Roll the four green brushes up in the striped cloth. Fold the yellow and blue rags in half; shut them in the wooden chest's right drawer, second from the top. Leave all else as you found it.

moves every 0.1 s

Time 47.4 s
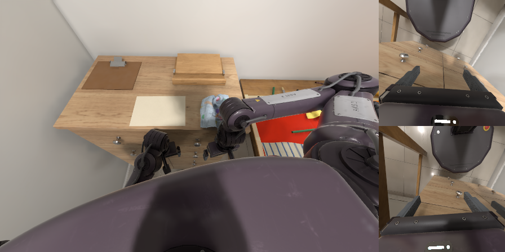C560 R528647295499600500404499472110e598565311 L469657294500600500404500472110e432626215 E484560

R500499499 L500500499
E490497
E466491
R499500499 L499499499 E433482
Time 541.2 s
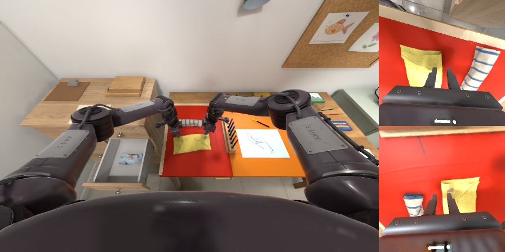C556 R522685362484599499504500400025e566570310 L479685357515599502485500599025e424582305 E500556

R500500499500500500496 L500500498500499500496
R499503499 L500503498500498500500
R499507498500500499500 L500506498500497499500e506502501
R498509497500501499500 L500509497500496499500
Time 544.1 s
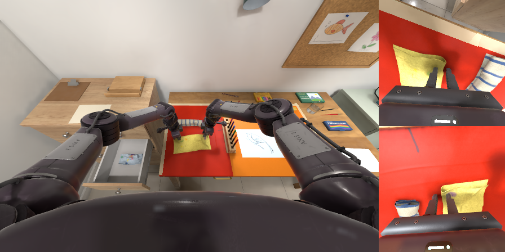C556 R521694362484599499503500400021e560578309 L479694357516599503477500597021e428586305 E500556

R501502496500500500492 L500502496500500500492
R501501495 L500502495
R501501496501500500495 L500502495
R501501496 L500502496500500500495
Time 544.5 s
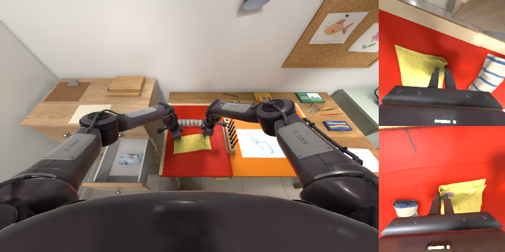C556 R521694361484599500503500400009e561577309 L479694356516599503477500597013e427586304 E500556

R501502496500500500497 L500502495
R501501495 L500502495500500500497
R501501495 L500502495
hold
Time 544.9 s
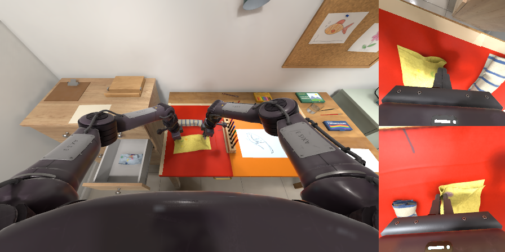C556 R521694360484599500503500400007e563577309 L479694355516599504477500597000e426586304 E500556

R500502497500500499497
hold
R501501497
hold
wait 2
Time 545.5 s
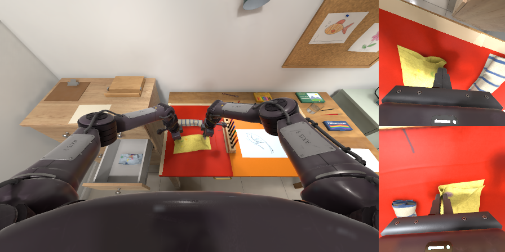C556 R521694360485599500503501400006e563577309 L479694355516599504477500597000e426586304 E500556

L500498498
L499497498
L500494499500499501500
L500490499500499501525
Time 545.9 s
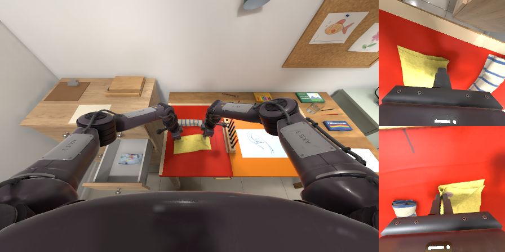C556 R522694360485599500503500400006e563577309 L479692354515599503477500597000e426586304 E500556

L500488499
L499489500
L499491500
L499494500
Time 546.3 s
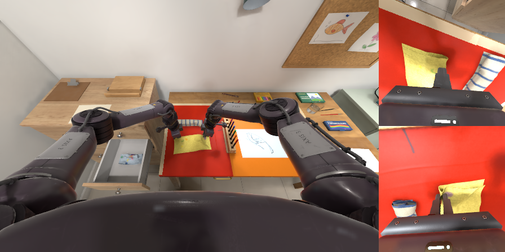C556 R522694360485599500503500400006e563577309 L479688355515599503476500597000e423584305 E500556

L500497499
L500498499
hold
hold
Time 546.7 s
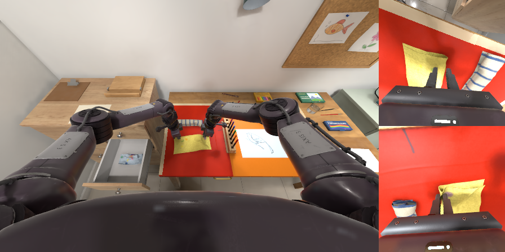C556 R521694360485599500503500400006e563577309 L479687355515599503476500597025e423583305 E500556

hold
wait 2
L500501500
L500503500500501500500
L500505501500502501500
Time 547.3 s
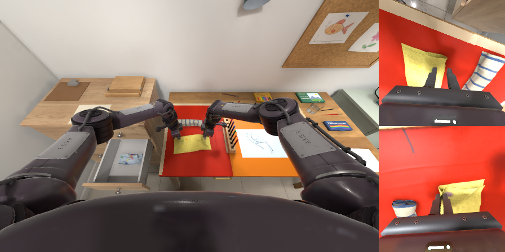C556 R522694360485599500503500400006e563577309 L479688355515599503477500597025e424584305 E500556

L500506502500503501500
L500506501
L500506499500501500500
L500506499
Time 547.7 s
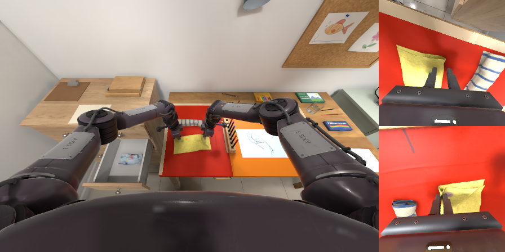C556 R521694360485599500503500400006e563577309 L479691356514599503480500598025e427585305 E500556

L500506499
L500504499
L500502499
hold
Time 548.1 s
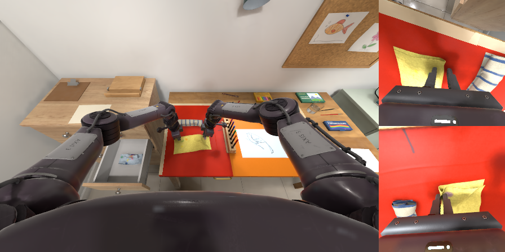C556 R521694360485599500503500400006e563577309 L479693356514599503480500598025e429586305 E500556

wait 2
L500500499
hold
L500501498
hold
L500501499
L500502499
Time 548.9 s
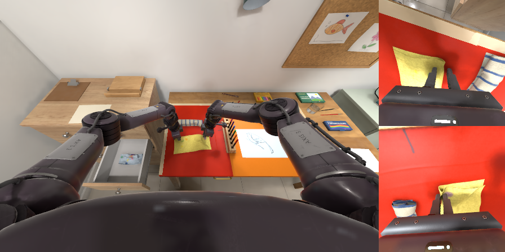C556 R522694360485599500503501400006e563577309 L479694357514599503480500598025e429586305 E500556

hold
hold
L500502498501500500496
L500502497
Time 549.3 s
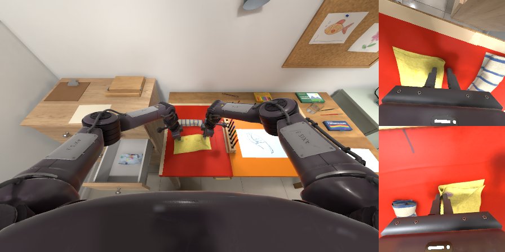C556 R521694360485599500503501400006e563577309 L479694357514599503480500598025e429586305 E500556

L500502496500500500492
L501502495
L501502496500500500494
L500502496
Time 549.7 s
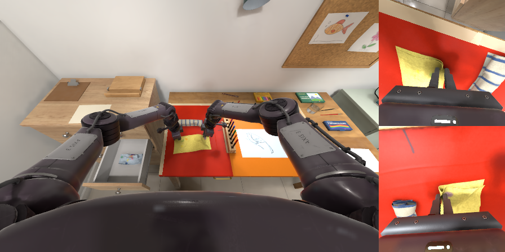C556 R521694360485599500503501400006e563577309 L479694356514599503480500598012e428586305 E500556

L500502496500500500495
L501502495
L500502496500500500497
L500503495
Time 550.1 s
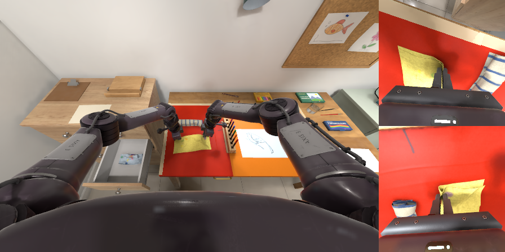C556 R521694360485599500503500400006e563577309 L479694355514599503480500598002e428586304 E500556

hold
L500502496
hold
hold
L499503497
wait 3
R500500498 L499501496
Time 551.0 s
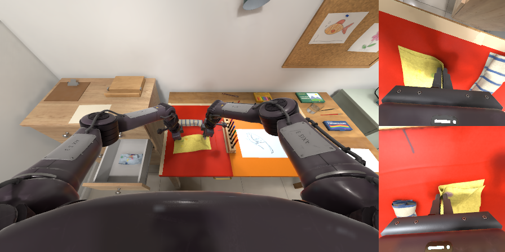C556 R521694360485599500503500400006e563577309 L479694354514599503480500598002e427586304 E500556

R500498497 L499500496500501500500
R500496497 L499497497
R500493497 L499494497500501501500
R501491496 L500491497500502501500
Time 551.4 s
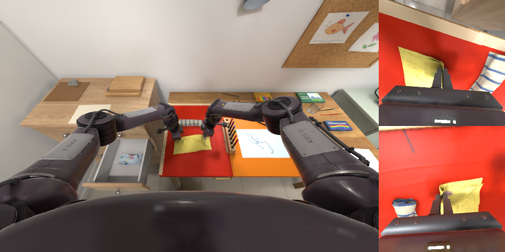C556 R521692359485599500503500400006e564575309 L479692353514599503482500598002e426586304 E500556

R501489496500499500500 L500489497500502500500
R500488496 L499488497500502500500
R500488495499500499500 L498489496500502500500
R500487493 L499488495500502500500
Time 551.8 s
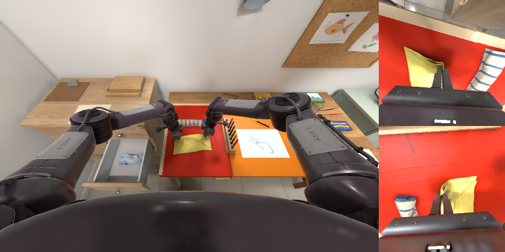C556 R521687357486599499504499400006e567572310 L479687352514599502485500599002e423583304 E500556

R499486492 L499486494500502501500
R499486491 L499485493500503501500
R499485490500500499500 L499485492
R500484489 L498484491499502500500
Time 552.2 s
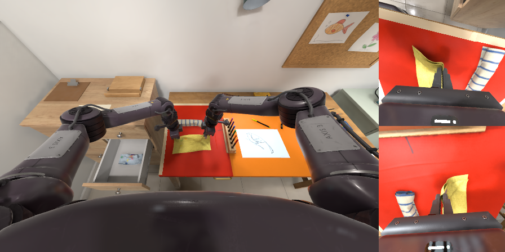C556 R521680353487599499504499400006e572568310 L478681349513599502488500599002e419581304 E500556

R499484489 L499484491499503500500
R499484489 L499484491500503501500
R499484488500501500500 L499484491500502501500
R500483489500501499500 L498484491500502500500
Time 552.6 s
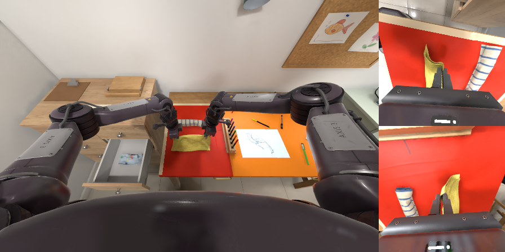C556 R521673349487599499503500400006e577563309 L478674346512599501492500600002e415578304 E500556

R498483488e504490500 L498483491500503500500
R498483488500501499500e504489500 L498483490500503501500
R498483487e504490499 L498483490500502501500e496489502
R498483487 L498483490500502501500e496490501
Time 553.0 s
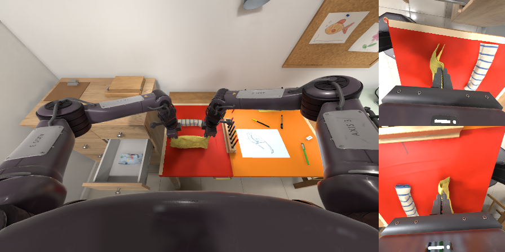C556 R520666344488599500502500400002e580558308 L477666342511599501496499600002e411574304 E500556

R498483488500500499497 L498483490500502501500e496493500
R498486489 L498486490499502501500
R498488491500501500500 L497488492499502500500
R499491492 L498491494
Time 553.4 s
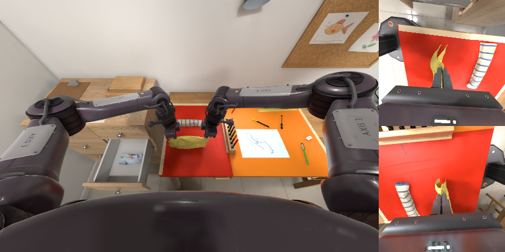C556 R519660340489599500501500400001e583555307 L476661339511599500499500600002e408571304 E500556

R499493494 L500493496500501500500
R499496497499500499500
hold
R500500499500500500500 L499499499
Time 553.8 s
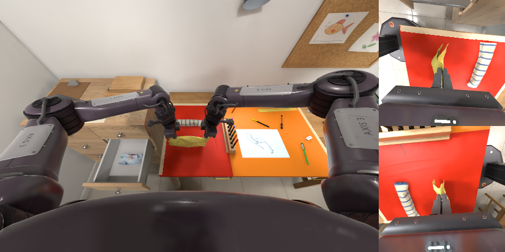C556 R519659339490599499501499400001e583554307 L476659338510599500499500600002e407570303 E500556

hold
hold
hold
hold
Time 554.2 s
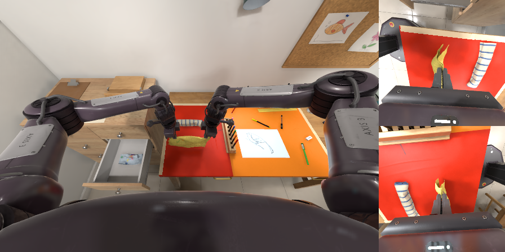C556 R519659339489599499501499400001e583554307 L476659338510599500499500600002e407570303 E500556

R500499499
hold
hold
hold
